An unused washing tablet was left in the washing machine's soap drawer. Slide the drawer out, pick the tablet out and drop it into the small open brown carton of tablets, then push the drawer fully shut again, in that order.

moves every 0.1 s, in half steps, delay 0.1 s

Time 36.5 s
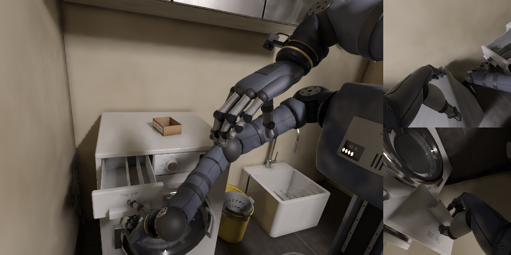C519 R462617377426500568500600500022t515521625i515572625m507543574r490540565l478540558e535570405 L526531338500600500594500535096t515512623i521394624m504394625r487393622l472396602e582497273

Rl501500501
R513498488497502501500t500497499i500504500
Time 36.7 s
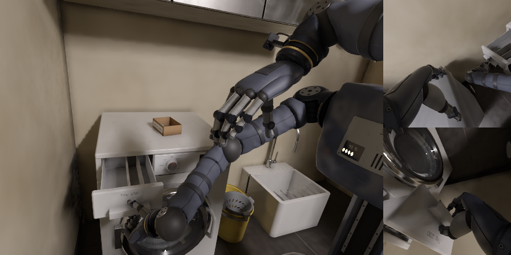C519 R462617377426500568500600500022t515521625i515572625m507543574r490540566l478540559e535570405 L526531338500600500594500535096t515512623i521394624m504394625r487393622l472396602e582497273

R534494468493508506500t501500499i500501500
R531464461486520514500t501497500i500503500
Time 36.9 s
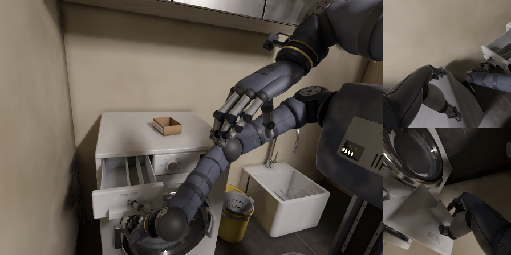C519 R463617376427501568500600499023t515520625i515573625m507543574r490540566l479540559e535571405 L526531338500600500594500535096t515512623i521394624m504394625r487393622l472396602e582497273

R506420468478534523500t500498500i500501500
R480388479472542527500t500497500i500502500
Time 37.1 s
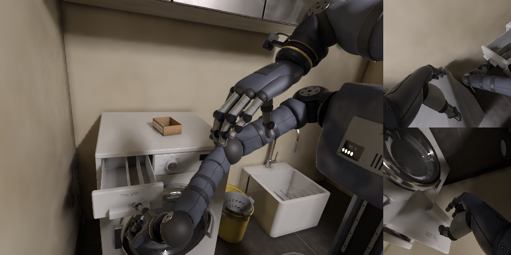C519 R467615372431501572495600495024t515519624i515575625m507543574r490540566l479540559e536570402 L526531338500600500594500535096t515512623i521394624m504394625r487393622l472396602e582497273

R467378491468544530500t500499500
R461384502466546532500t500499500
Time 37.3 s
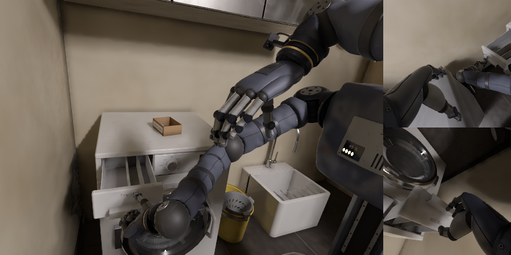C519 R466603370443502582484598486027t515518624i515576625m507543574r490540566l479540559e534565398 L526531338500600500594500535096t515512623i521394624m504394625r487393622l472396602e582497273

R463400507466546532500i500501500
R469426513466546532500
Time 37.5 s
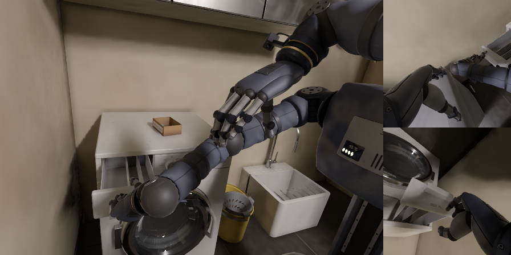C519 R462591370457507590469593478028t515517624i515576625m507543574r490540566l479540559e532558395 L526531338500600500594500535096t515512623i521394624m504394625r487393622l472396602e582497273

R473452519468546532500
R477474525468548532500
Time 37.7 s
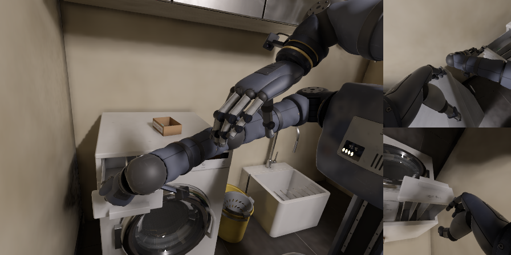C519 R460582372472515595455585473028t515517624i515577625m507543574r490540566l479540559e531552392 L526531338500600500594500535096t515512623i521394624m504394625r487393622l472396602e582497273

R480488529468548532500
R482494529465546533500
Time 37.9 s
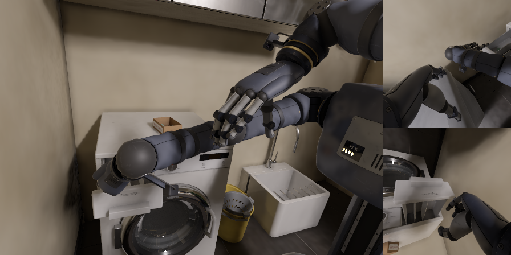C519 R458580374487524596440575473028t515517624i515577625m507543574r490540566l479540559e531548391 L526531338500600500594500535096t515512623i521394624m504394625r487393622l472396602e582497273

R483496532465546533500
R482496534467546534500
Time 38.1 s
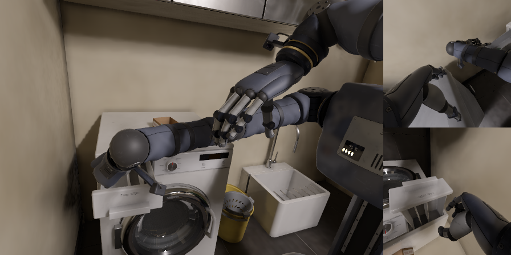C519 R456579377500535594427564476028t515517624i515577625m507543574r490540566l479540559e530547392 L526531338500600500594500535096t515512623i521394624m504394625r487393622l472396602e582497273

R482494534468546532500
R484494535466546532500
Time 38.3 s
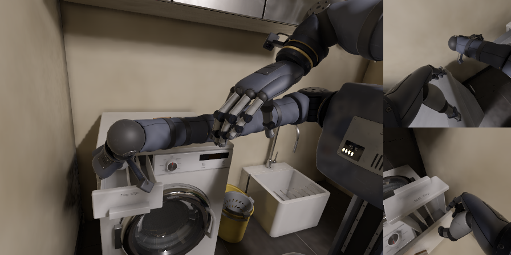C519 R455579381510547588416551482028t515517624i515577625m507543574r490540566l479540559e529546395 L526531338500600500594500535096t515512623i521394624m504394625r487393622l472396602e582497273

R486494535465546533500
R488496536467548534500
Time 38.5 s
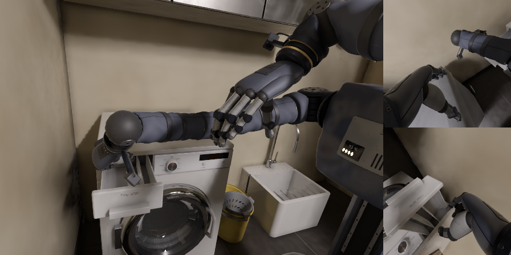C519 R453579384518560578408539491028t515517624i515577625m507543574r490540566l479540559e528546399 L526531338500600500594500535096t515512623i521394624m504394625r487393622l472396602e582497273

R488498536468548532500
R488496536466546532500e493514551
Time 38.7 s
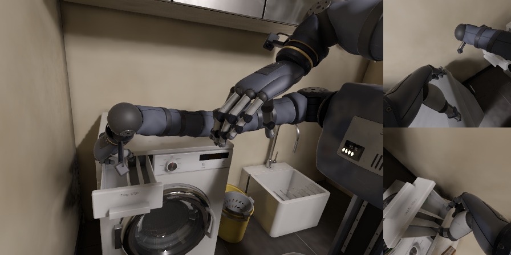C519 R452579387522571566404527504028t515517624i515577625m507543574r490540566l479540559e526548404 L526531338500600500594500535096t515512623i521394624m504394625r487393622l472396602e582497273

R488496536466546532500
R490496537466546532500
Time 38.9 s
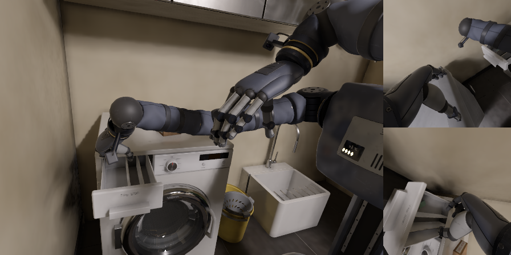C519 R451579390524582553403517518028t515517624i515577625m507543574r490540566l479540559e526550409 L526531338500600500594500535096t515512623i521394624m504394625r487393622l472396602e582497273

R490498535468546532500
R492498531472540527500
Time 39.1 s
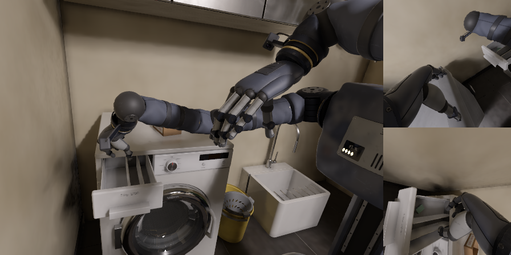C519 R450579394521590538406508533028t515517624i515577625m507543574r490540566l479540559e526552414 L526531338500600500594500535096t515512623i521394624m504394625r487393622l472396602e582497273

R496500522479530520500
R499500513487518510500
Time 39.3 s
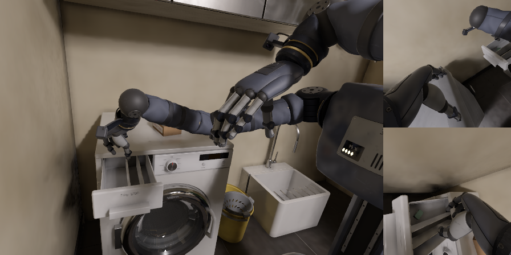C519 R448579397516596525411503546028t515517624i515577625m507543574r490540566l479540559e526555418 L526531338500600500594500535096t515512623i521394624m504394625r487393622l472396602e582497273

R500500506496506505500
hold
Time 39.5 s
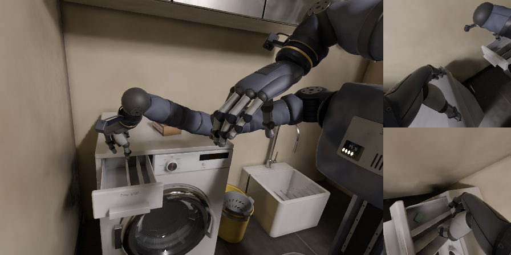C519 R448580398513597518415501553028t515517624i515577625m507543574r490540566l479540559e527557420 L526531338500600500594500535096t515512623i521394624m504394625r487393622l472396602e582497273

R500500500
hold
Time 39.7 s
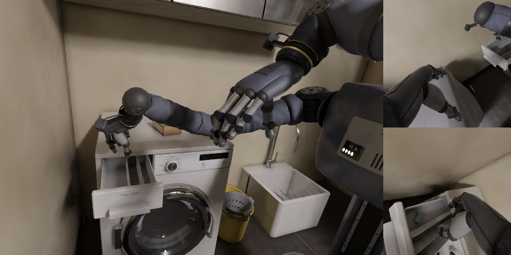C519 R448580398512598518415501553028t515517624i515577625m507543574r490540566l479540559e527557420 L526531338500600500594500535096t515512623i521394624m504394625r487393622l472396602e582497273

R497514497500502500500
R491538494
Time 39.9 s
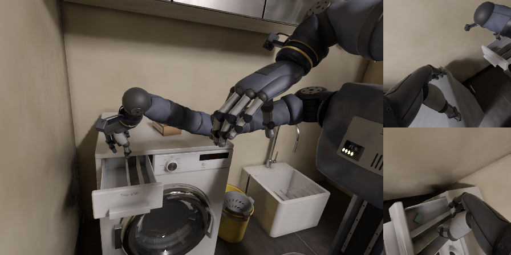C519 R448580398512598518415501553028t515517624i515577625m507543574r490540566l479540559e527557420 L526531338500600500594500535096t515512623i521394624m504394625r487393622l472396602e582497273

R488564493498502499500
R488582493498502499500
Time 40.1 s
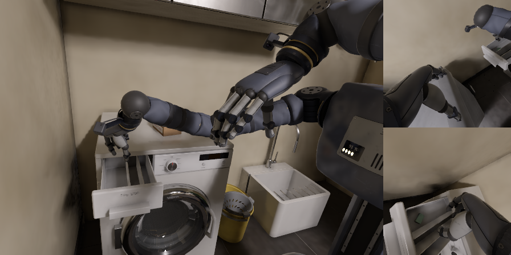C519 R447583398512598518416501554028t515517624i515577625m507543574r490540566l479540559e527558419 L526531338500600500594500535096t515512623i521394624m504394625r487393622l472396602e582497273

R492584493
R497578497500502500500
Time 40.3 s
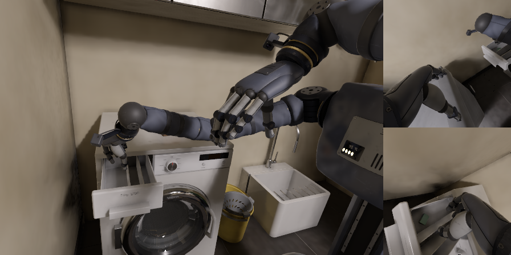C519 R446589397513598517416501554028t515517624i515577625m507543574r490540566l479540559e528560417 L526531338500600500594500535096t515512623i521394624m504394625r487393622l472396602e582497273

R498570499
R500566500
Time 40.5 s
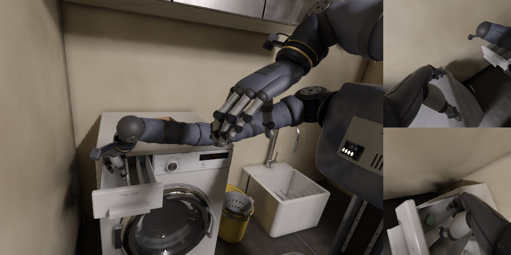C519 R445600397513598517417502555028t515517624i515577625m507543574r490540566l479540559e529562416 L526531338500600500594500535096t515512623i521394624m504394625r487393622l472396602e582497273

R502556501
R502544501
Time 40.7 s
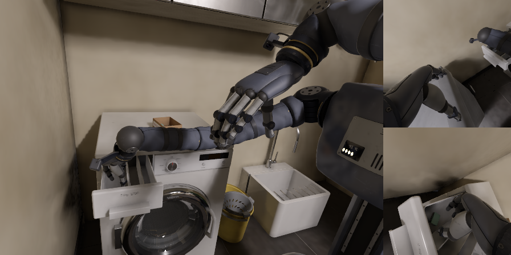C519 R445608397513598517417502555028t515517624i515577625m507543574r490540566l479540559e530564415 L526531338500600500594500535096t515512623i521394624m504394625r487393622l472396602e582497273

R500536500
R501530498
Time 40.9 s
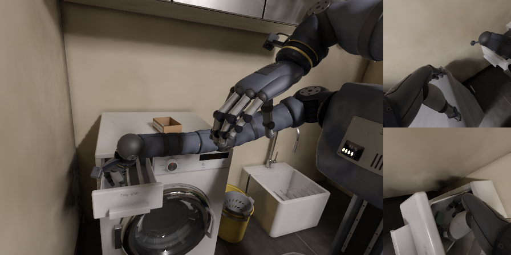C519 R445613397513598517417502555028t515517624i515577625m506543574r490540566l479540559e531566414 L526531338500600500594500535096t515512623i521394624m504394625r487393622l472396602e582497273

R501520498
hold
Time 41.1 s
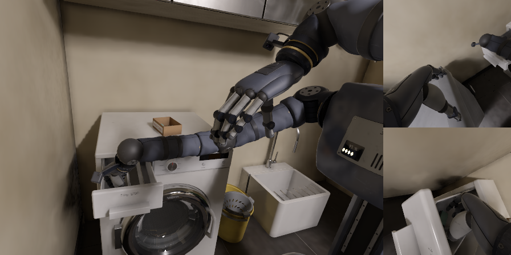C519 R445616396513598517417502555028t515517624i515577625m507543574r490540566l479540559e531566413 L526531338500600500594500535096t515512623i521394624m504394625r487393622l472396602e582497273

R499500502
Rt500501500
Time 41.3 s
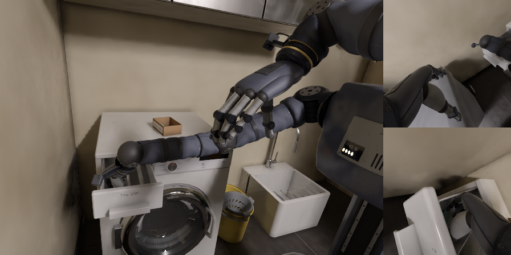C519 R445617396513598517417502555028t515517624i515577625m507543574r490540566l479540559e531567413 L526531338500600500594500535096t515512623i521394624m504394625r487393622l472396602e582497273

Rt500509500i500491500
Rt500512500i500489500
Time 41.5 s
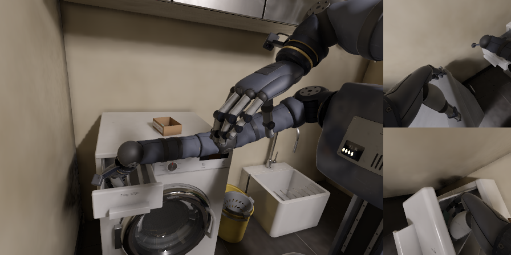C519 R445617397513598517417502555028t515517624i515577625m507543574r490540566l479540559e531567413 L526531338500600500594500535096t515512623i521394624m504394625r487393622l472396602e582497273

Rt500511500i500488500
Rt500499500i500499500
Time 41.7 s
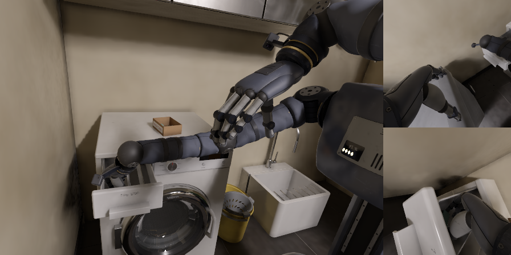C519 R445617397513598517417502555019t515523624i515571625m507543574r490540566l479540559e531567413 L526531338500600500594500535096t515512623i521394624m504394625r487393622l472396602e582497273

Rt500504498i501493498m500501499r500500499l500500499
Rt501511497i502488497m500500497r500500497l500500497
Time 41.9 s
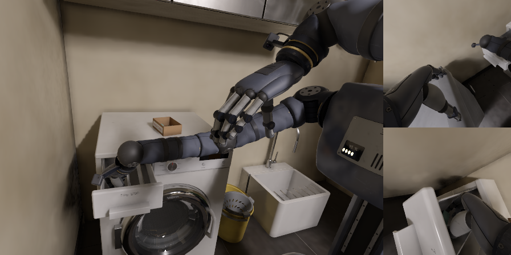C519 R445617397513598517417501555019t515523625i514571626m507543574r490540566l479540559e531567413 L526531338500600500594500535096t515512623i521394624m504394625r487393622l472396602e582497273

Rt501514497i502487497m500500497
Rt502515497i502486497m500500497r500500497l501500497
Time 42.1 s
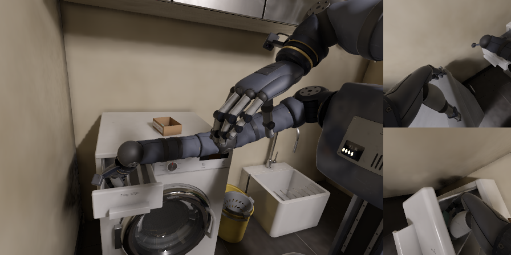C519 R445617397513598517417502555019t515523624i515569625m507544573r490540565l479540558e531567413 L526531338500600500594500535096t515512623i521394624m504394625r487393622l472396602e582497273

Rt501515497m500500497r500500497
Rm500500497l501501498
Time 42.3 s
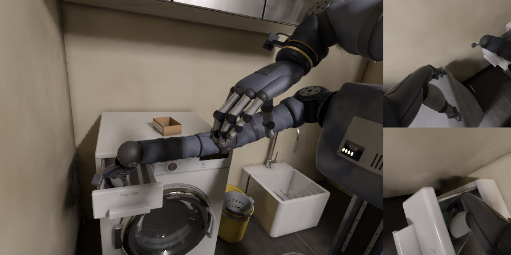C519 R445617397513598517417502555018t515523624i515569625m507543570r490540563l479540556e531567413 L526531338500600500594500535096t515512623i521394624m504394625r487393622l472396602e582497273

Rm500500497r500500497l500500498
hold
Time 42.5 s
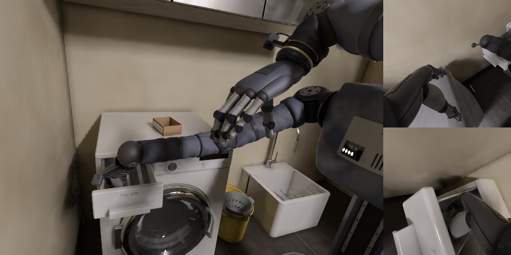C519 R445617397513598517417501555018t515524624i515570625m507543568r490540561l479540555e531567413 L526531338500600500594500535096t515512623i521394624m504394625r487393622l472396602e582497273

Rm500500497r500501497l500500498
R500488500
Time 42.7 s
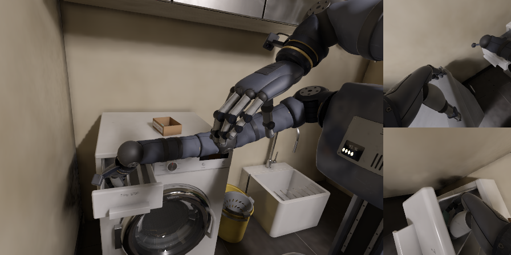C519 R445617397513598517417501555018t515524624i515570625m507544567r490540559l479540554e531567413 L526531338500600500594500535096t515512623i521394624m504394625r487393622l472396602e582497273

R500466500
R500440500m500501498r499501499l500501499
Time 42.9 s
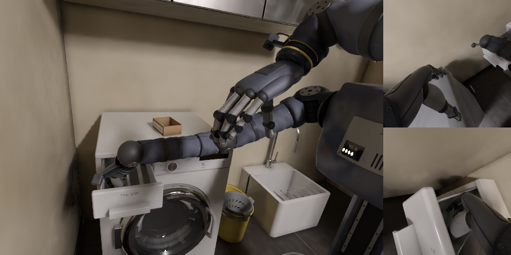C519 R445616397513598517417502555018t515524624i515570626m507544565r490541558l479540553e531567413 L526531338500600500594500535096t515512623i521394624m504394625r487393622l472396602e582497273

R500418500
R500398500e483466515
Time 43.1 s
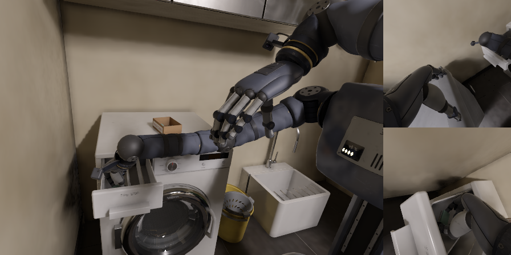C519 R445610397513598517417501555018t515524624i515570626m507544564r490541557l479540552e531566415 L526531338500600500594500535096t515512623i521394624m504394625r487393622l472396602e582497273

R500384500m500501499r500501499l500501499e480454512
R503384514500498500500
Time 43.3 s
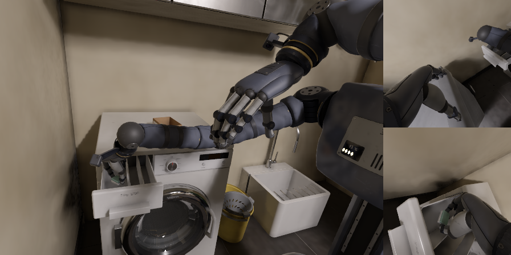C519 R445600397513598517417501555018t515524624i515570626m507544563r490541557l478541552e529562416 L526531338500600500594500535096t515512623i521394624m504394625r487393622l472396602e582497273

R511392537501494503500
R522420569501490503500
